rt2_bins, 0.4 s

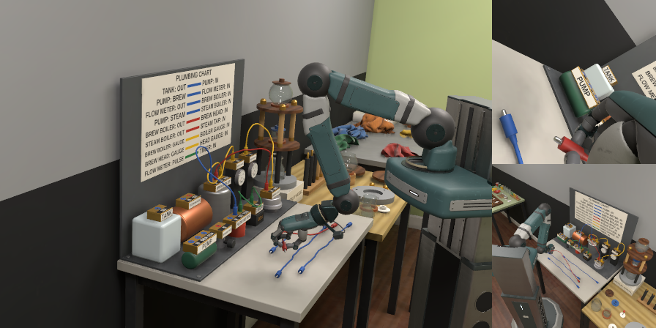R 406 -151 63, 22 -30 -93, 95 -16 27, 0, tips 17 36 105, 19 58 107, 6 45 63. Base. Camera 965 1376 777, -26 -93 -27, -97 25 6

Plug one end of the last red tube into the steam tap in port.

0 159 118 145 55 127 173 255 128 128 128 128 128 128 128 128 128 128 128 128
